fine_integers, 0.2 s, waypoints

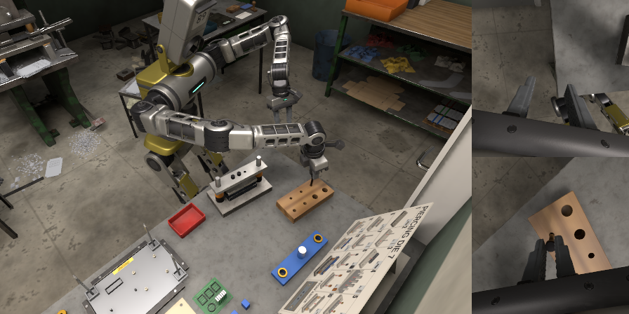R 611 -47 99, 12 12 -98, 72 -70 0, 14. L 423 117 143, 21 -14 -97, -57 -82 -1, 43. Base. Camera 721 -782 935, -35 59 -73, 88 47 -3
61129,-4738,9901,-28241,-11885,-2475,1352,42285,11737,14296,29077,-9142,3741,4283,0,0,0

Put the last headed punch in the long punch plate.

60115,-5255,13901,-28238,-11888,-2461,656,42281,11739,14299,29077,-9141,3743,4283,0,-4,3
